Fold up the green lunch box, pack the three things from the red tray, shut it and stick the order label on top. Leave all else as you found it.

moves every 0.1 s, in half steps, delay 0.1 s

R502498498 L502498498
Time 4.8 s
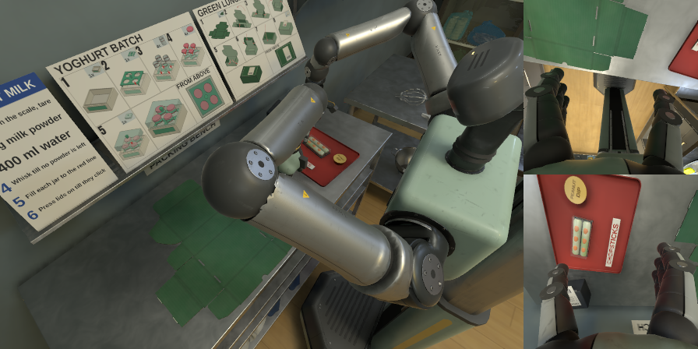C549 R541670459500600500442500419126t500425645i523574647m500574647r477574647e612579469 L513655377500600500557500582126t500576645i523426647m500426647r477426647e492567307

R502494498 L502494498
R502480498e496484500 L500482498e498484502
R500464498e494466500 L500466498e498466502
R500452496e494456498 L502452498e500456502
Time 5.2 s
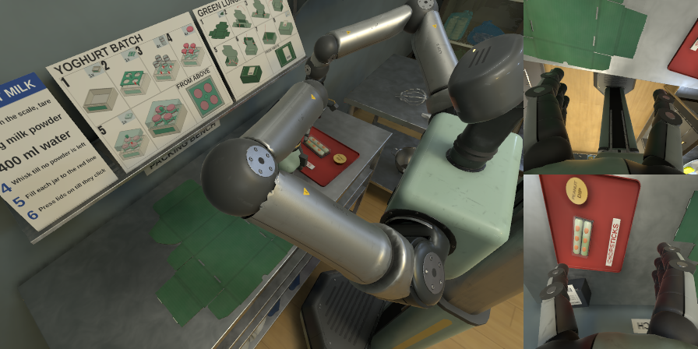C549 R540666459500600500442500419126t500425645i523574647m500574647r477574647e612575469 L513651377500600500557500582126t500576645i523426647m500426647r477426647e492563307

R502446496e498454496 L502446496e502456500
R502452498e498458498 L502452496e500460500
R502456498e496460500 L502456498e500460502
R500460498e496462500 L502460498e500460502
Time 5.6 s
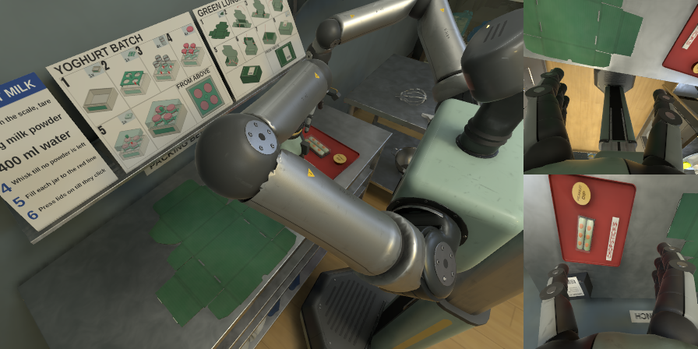C549 R541656459500600500442500419126t500425645i523574647m500574647r477574647e613568468 L513642377500600500557500582126t500576645i523426647m500426647r477426647e493556307

R500462498e494462500 L502462498e498462502
R502468498e494464502 L502468498e496464504
R502480498e494476502 L502482498e494476506
hold
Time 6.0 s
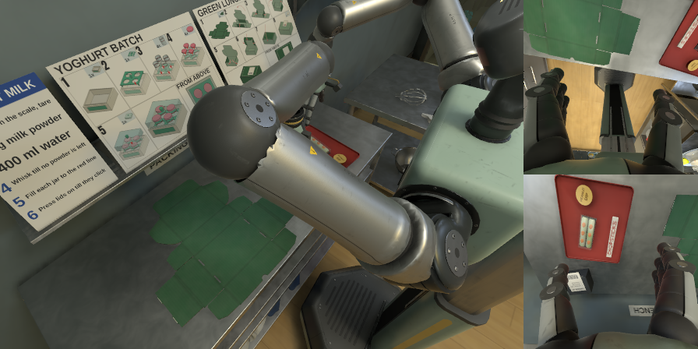C549 R541649459500600500442500419126t500425645i523574647m500574647r477574647e612559469 L513634377500600500557500582126t500576645i523426647m500426647r477426647e493547307

hold
L500498498
hold
hold
B499504499
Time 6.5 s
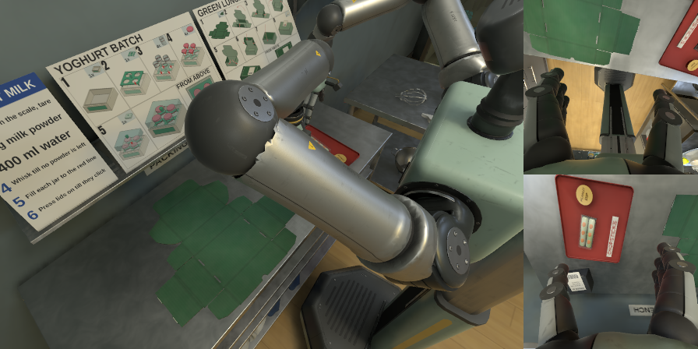C549 R540649459500600500442500419126t500425645i523574647m500574647r477574647e612558469 L513634377500600500557500582126t500576645i523426647m500426647r477426647e492546307

B497513498
B494526495
B491538493
B489548492
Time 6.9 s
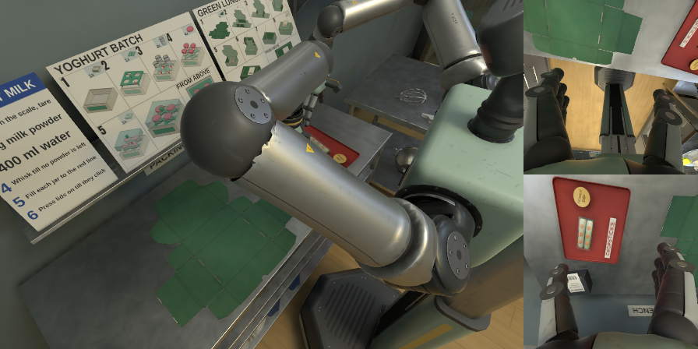C549 R540649456500600499441499419126t500425645i523574647m500574647r477574647e611558463 L512634374499600499558501582126t500576645i523426647m500426647r477426647e490546303

B488555491
B487559490
B486558490
B487555490
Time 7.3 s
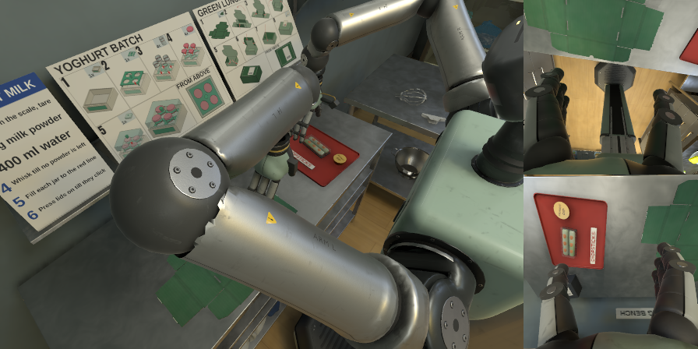C549 R532649430500600500439500421126t500425645i523574647m500574647r477574647e603558435 L501634350500600500560500580126t500576645i523426647m500426647r477426647e477546278

B489549491
B491541493
B493531495
B496519496
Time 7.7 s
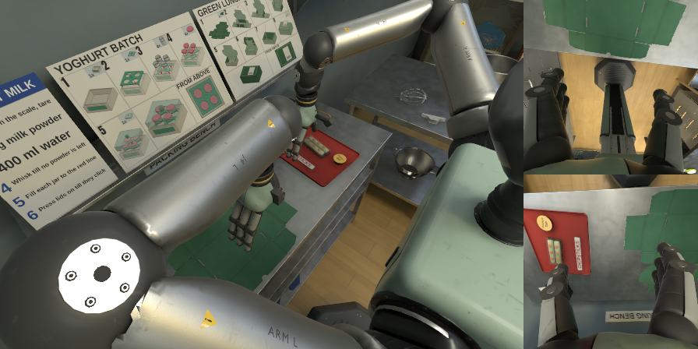C549 R527648414500600500437500422126t500425645i523574647m500574647r477574647e599558420 L494634334500600500562500578126t500576645i523426647m500426647r477426647e469546266

hold
hold
hold
hold
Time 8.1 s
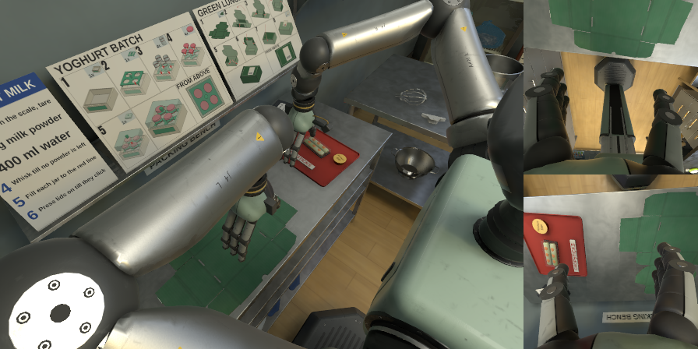C549 R526649411500600500436500423126t500425645i523574647m500574647r477574647e598558416 L493634332500600500563500578126t500576645i523426647m500426647r477426647e467546263

hold
hold
hold
hold
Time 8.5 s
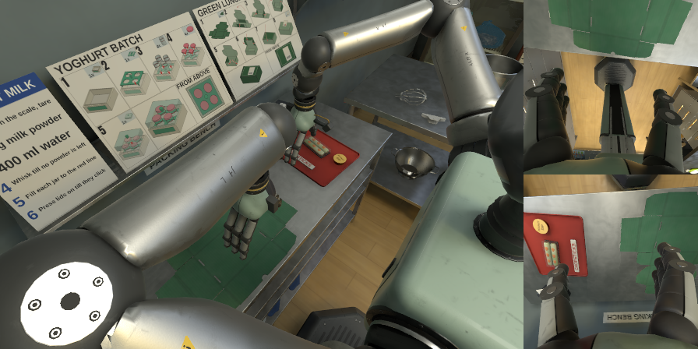C549 R526649411500600500437500423126t500425645i523574647m500574647r477574647e598558416 L492634331500600500563500578126t500576645i523426647m500426647r477426647e467546263

hold
R479526479506502506500t500502500i500498500m500498500r500498500 L484520503500466500500t500497500i500503500m500503500r500503500e502498502
R453552457513502511500t500506500i500494500m500494500r500494500 L464542504500430500500t500494500i500506500m500506500r500506500e492512506
R443562450513502513500t500509500i500491500m500491500r500491500 L456550505500420500500t500491500i500509500m500509500r500509500e479530511
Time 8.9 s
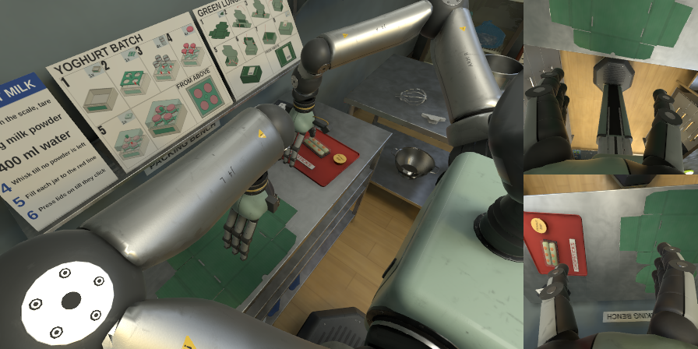C549 R523653408497600503436501423126t500426645i523572647m500572647r477572647e593560416 L490637332499600500547500588126t500574645i523428647m500428647r477428647e467547263

R441562450513504513500t500510500i500490500m500490500r500490500 L454552505500420500500t500490500i500509500m500509500r500509500e473538512
R443562452513504513500t500510499i500490499m500490499r500490499 L456552505500418500500t500490500i500510500m500510500r500510500e473540510
R447560451513502513500t500508499i500490499m500490499r500490499 L460548505502418502500t500492500i500510500m500510500r500510500
R449560451513502515500t500506500i500490500m500490500r500490500 L462548504500420502500t500494500i500511500m500511500r500511500
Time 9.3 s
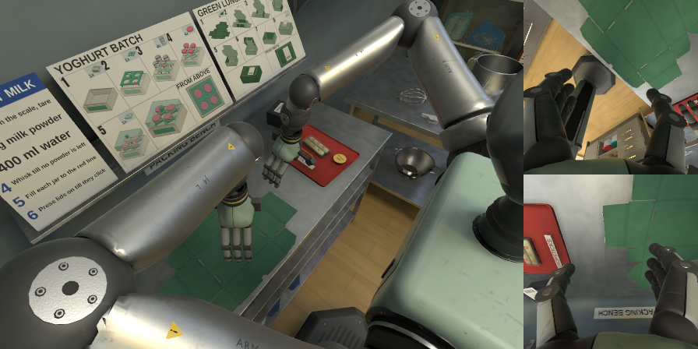C549 R509667398489598513434502425103t500438645i523559647m500559647r477559647e578565414 L480649333500600500486500599104t500562645i523440647m500440647r477440647e461555265

R449562453513502515500t500506500i500490500m500490500r500490500 L460548507500422500500t500494500i500511500m500511500r500511500
R447564453515502513500t500507500i500494500m500494500r500494500 L458550507502420500500t500494500i500510500m500510500r500510500
R445562453515504513500t500508500i500495500m500495500r500495500e411538460 L460548505506420502500t500493500i500504500m500504500r500504500e480540495
R447562451513504513500t500509500i500495500m500495500r500495500e415542453 L460548503514422501500t500492499i500504500m500504500r500504500e477542479
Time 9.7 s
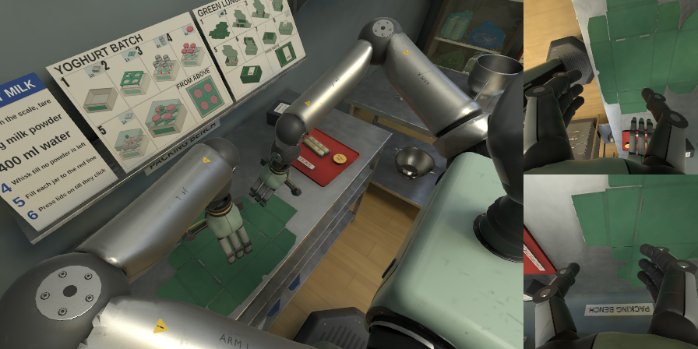C549 R497682387479595523432503427086t500445645i523549646m500549646r477549646e559573407 L471660335500600501432500573085t500556646i523453647m500453647r477453647e456565266

R451556455513502513500t500501500i500498500m500498500r500498500e423546455 L462548500520422503500i500500499m500500499r500500499e472548464
R470532472t500510500i500492500m500492500r500492500e456530471 L464548500522422503500t500495500i500505500m500505500r500505500e469560460
R493510490502500504500t500500499i500499500m500499500r500499500 L464550500524424502500t500501500i500501500m500501500r500501500e476562463
Rt500503499 L464550502524422502500t500498500e482554469
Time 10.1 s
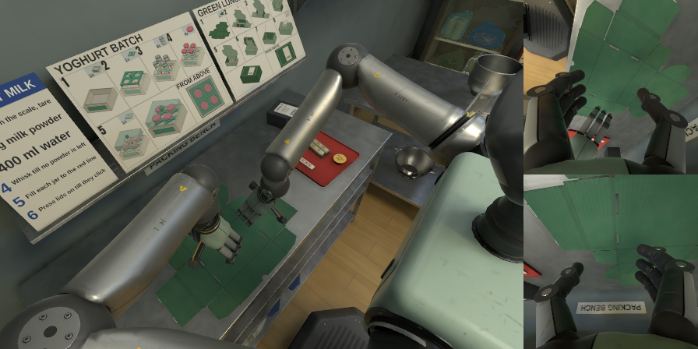C549 R488691380473591530431503428074t500452645i523543647m500543647r477543647e548580400 L461672335495599514403492521076t500549645i523456647m500456647r477456647e450577257

Rt500503500i500499500m500499500r500499500 L464548504524422502500t500496500i500502500m500502500r500502500e487546479
Rt500502500i500501500m500501500r500501500 L464550504524422504500t500485499i500507500m500507500r500507500
L464550502522422505500t500498500i500499500m500499500r500499500
L464550502522424503500t500501500
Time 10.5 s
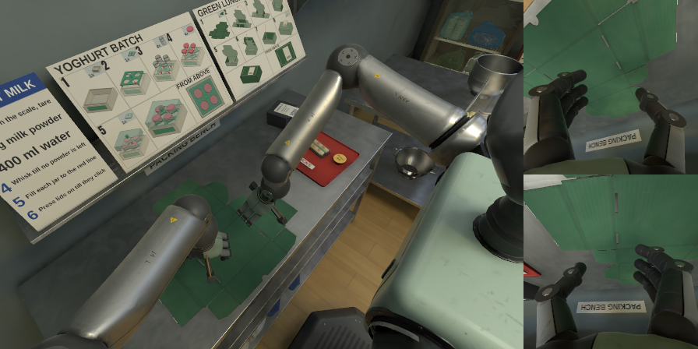C549 R488691380473591530431503428072t500454645i523543647m500543647r477543647e548579400 L452683336480595524408491461065t500542645i523460647m500460647r477460647e448587254

L466548504522428503500i500496500m500496500r500496500
R502502500 L482532503514456501500
R504506500 L498514502
R504504500 L502502500500498502500e501500510
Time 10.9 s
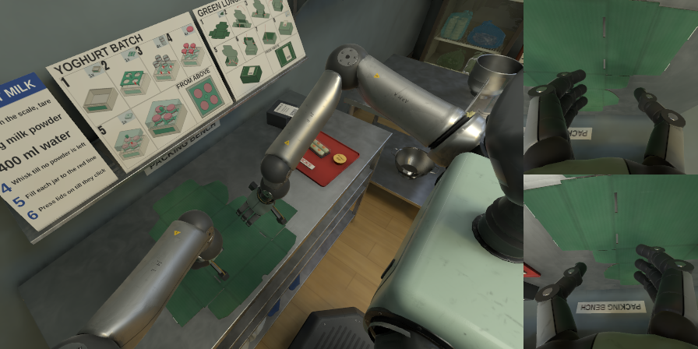C549 R488692380473591530431503428073t500454645i523544647m500544647r477544647e548580400 L446692337469592525432497426072t500545645i523456647m500456647r477456647e447594256

Le501496510
hold
hold
hold
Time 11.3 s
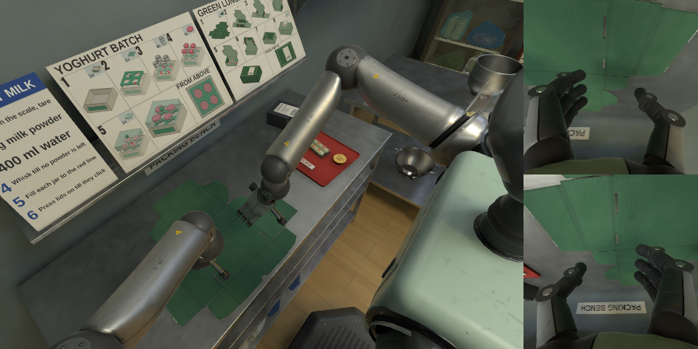C549 R488692380472591530431503428073t500454645i523544647m500544647r477544647e548580400 L446692337468591525433497426072t500545645i523456647m500456647r477456647e447593257

hold
R504496500 L504496500
hold
L504496500
R504498498
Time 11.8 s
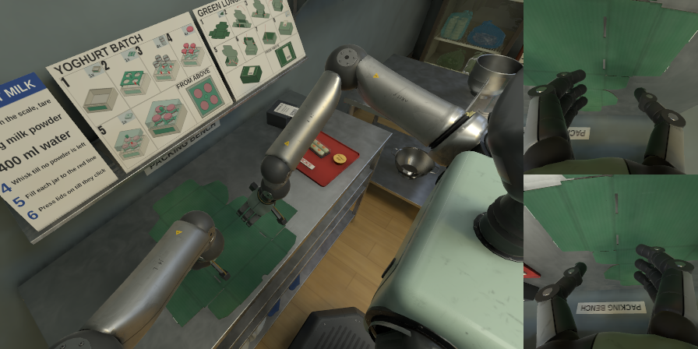C549 R489692380473591530431503428073t500454645i523544647m500544647r477544647e548580400 L446692337468591525433497426072t500545645i523456647m500456647r477456647e447593257

hold
R502498500
R502516500 L504516498
R504548498 L506548496
